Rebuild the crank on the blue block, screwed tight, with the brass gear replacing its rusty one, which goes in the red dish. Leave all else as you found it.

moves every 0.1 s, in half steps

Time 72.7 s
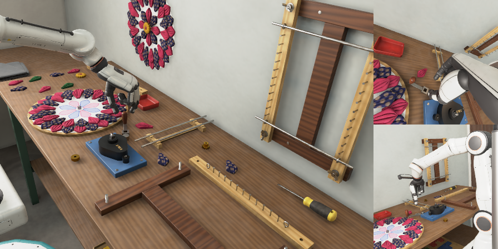C530 R448652537499600500598501517022t521537677i522597678m509562606r486557594l470555585e348561453

B501495500
B502487500
B502477500
B503467500
B505458500
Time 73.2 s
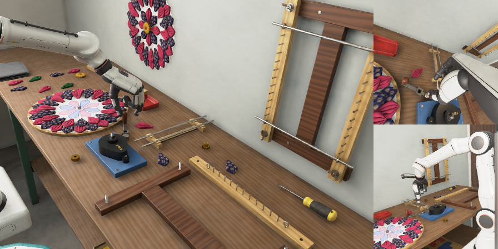C530 R454652530500600500598500517022t521536677i522597678m509562606r486557594l470555585e355561446

B506451500
R502500498 B506446500
B506440500
B507435500
B507433500
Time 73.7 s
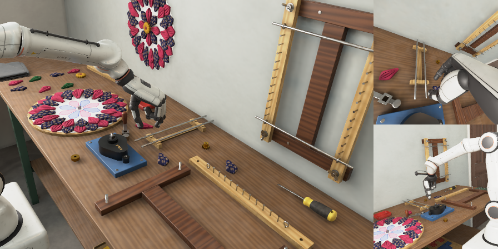C530 R477653509500600500598501517022t521537677i522597678m509562606r486557594l470555585e377561426

B508432500
B508433500
B507434500
B507436500
B506440500
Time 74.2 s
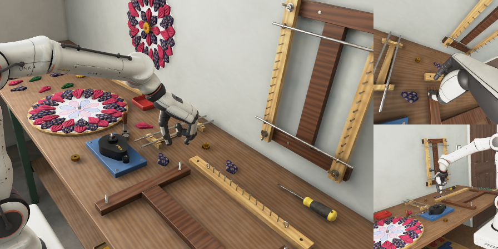C530 R504653484499600500598501517022t521537677i522597678m509562606r486557594l470555585e404561400

B506447500
B505453500
B505460500
B504469500
B503478500
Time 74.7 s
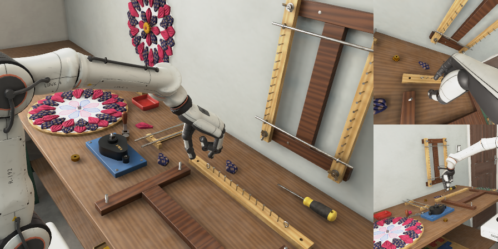C530 R522653468499600500598501517022t521537677i522597678m509562606r486557594l470555585e422561384

B501487500
hold
hold
hold
hold
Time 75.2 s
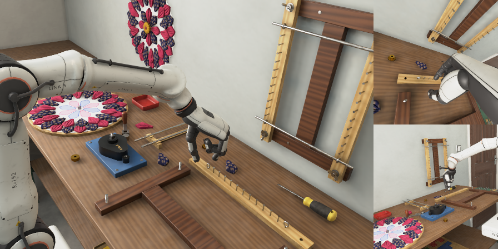C530 R524653466499600500598501517022t521537677i522597678m509562606r486557594l470555585e424561382

hold
R527498482504494499500t501498500i500501500
R556500466509488497500
R578500453512484498500
R587500446513482496500
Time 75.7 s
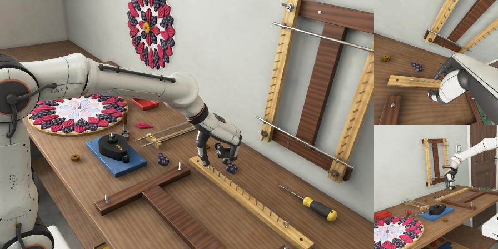C530 R532653461500600503597499523024t522535677i522598678m509562606r486557594l470555585e426561381

R589498445513482494500
R583500448513484494500
R580500449513484496500
R583500448513484494500
R585500448513484494500
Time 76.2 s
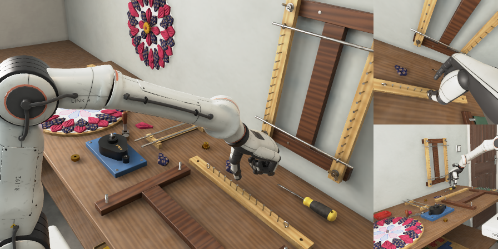C530 R555653448500599514592494540024t522535677i522598678m509562606r486557594l470555585e436563382

R587500448513484494500
R589504449513484494500
R588506453513484494500
R583508460511486496500
R578512465511488496500
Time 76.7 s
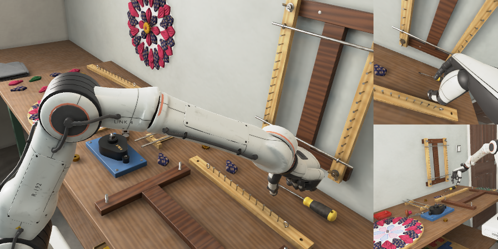C530 R580655435500597525583485554024t522535677i522598678m509562606r486557594l470555585e457570381

R571516472511488496500
R568518478509490495500
R565518482507492497500
R561518485507492497500
R557520486507492497500
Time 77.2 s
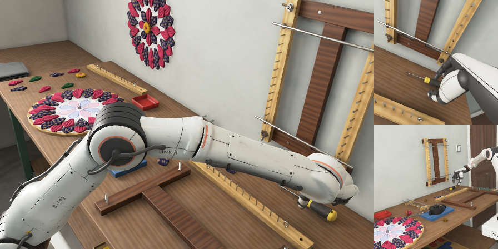C530 R599660430499595532577480561024t522535677i522598678m509562606r486557594l470555585e477583379

R550518487507494497500
R540514490507496497500
R521506495505498497500
R506500499
hold
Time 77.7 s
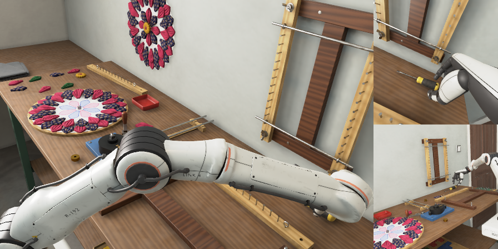C530 R608664428499593536574477563024t522535677i522598678m509562606r486557594l470555585e486593377

hold
R498498500
hold
hold
hold
R496496501
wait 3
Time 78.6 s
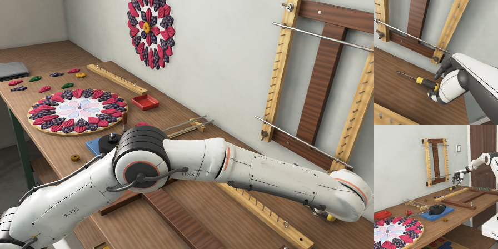C530 R608663428499593536574476563024t522535677i522598678m509562606r486557594l470555585e486592377

R505512505
R515528508
R518536513
R518530513
R518524515
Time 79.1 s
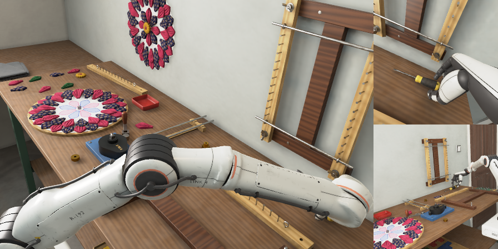C530 R612670430499593536574477563024t522535677i522598678m509562606r486557594l470555585e490598378

R516522515
R512518512
R509516509
R505514507t499500500
Rt498500500
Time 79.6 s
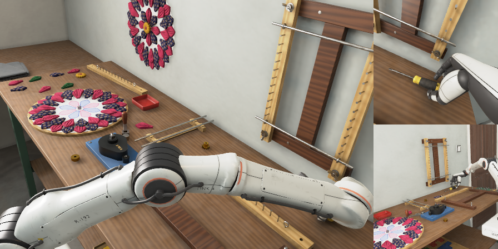C530 R615674433499593535574477563024t523535677i522598678m509562606r486557594l470555585e494603379

R500514502t497500500
hold
Rt496500500
hold
Rt497502500i500498500
Rt498504500i500496500
hold
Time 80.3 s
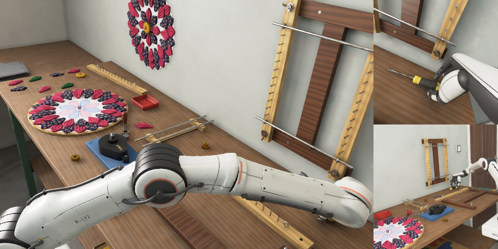C530 R616674433499594535574477563020t523537676i522595678m509562606r486557594l470555585e494603380

Rt498504500i499496500
Rt498503500i500496500
Rt498503500i500495500
Rt498503500i500495500
Rt498500500i500498500
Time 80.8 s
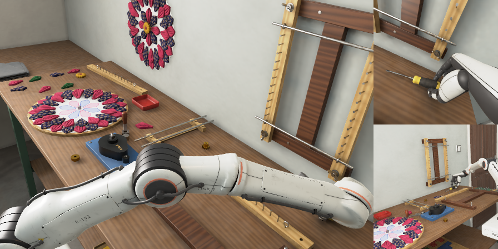C530 R616674433499594535574477563015t523540677i522591679m509562606r486557594l470555585e494603380

Rt499505499i501494498m500500497r500500498l500500498
Rt499509498i502489497m500499495r500500496l501500496
Rt499511497i502489496r500500496
Rt499512497i501488497m500500495r500500496l501501496
Rm500500495r500500496l501501496
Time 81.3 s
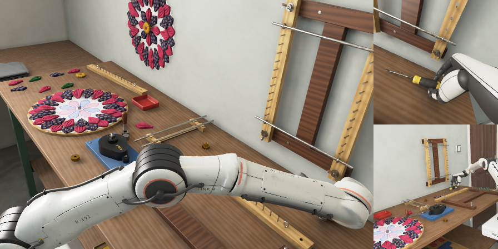C530 R616674433499594535574477563013t524541676i522590678m509562599r486557588l470556579e494603380

Rm500500496r500501496
Rm500500496r500501496l500501497
Rm500500496r500501496l500501497
R496508499m500500496r499501496l500501497
R483504491496500499500m500501496r499501497l500501497
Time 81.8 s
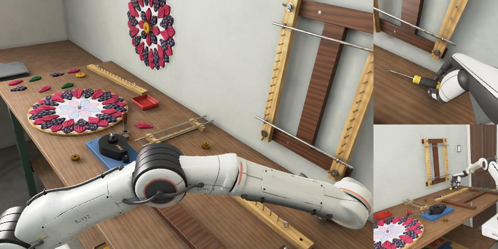C530 R616674433499593535574477563013t524542676i522590678m510562593r486558582l470558575e494603380

R466500483490500499500
R452496481474498500500t498509498m499502498r500502498l500501498
R444496479460496500500
R448496484456494499500
R455498487462496500500
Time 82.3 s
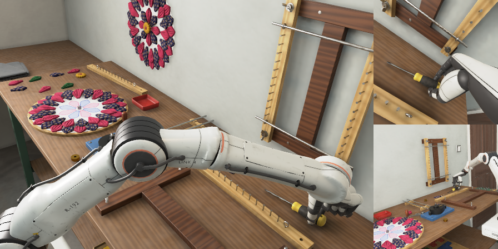C530 R604674427500600508572495569014t523543676i521591678m509564590r486560580l469559572e484590382

R473498492476496500500
R488498496488498500500
hold
R498498500
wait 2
Rt499507498i502490497m500500499r499501499
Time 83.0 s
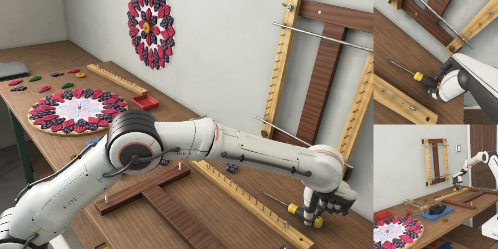C530 R602674425500600500572500569014t523542676i521590678m509564590r486560580l469559572e481588384

R498496500t498505499i501492498
R498482500t498503499i501493498r500501500l500500501
R498466498i501495499m500500502r500500501l501500502
R503452492t499503500m500499504r500499503l501499503
R508448487t500503500i500497499m500499505r500499504l501499503
